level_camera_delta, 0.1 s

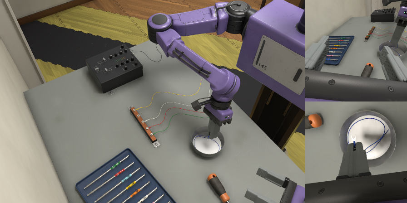R 190 912 556, -11 93 -34, -46 26 85, 2. L 268 797 326, -82 7 56, 55 35 76, 94. Base. Camera 991, -2 79 61, 100 3 0

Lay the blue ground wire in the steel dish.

R492539506499512496498 L500500500 B500500500
